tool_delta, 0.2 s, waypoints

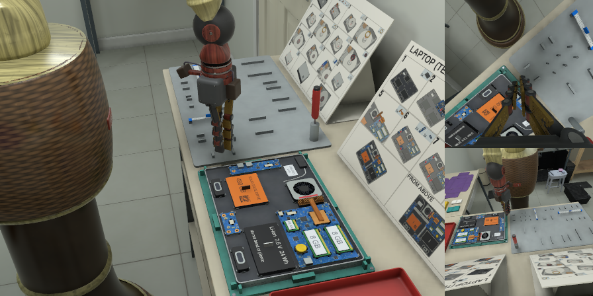R -31 621 933, 0 100 1, 43 -1 90, 5. Camera 1539, -3 56 83, 100 5 0

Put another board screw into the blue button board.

R439395499501499523495
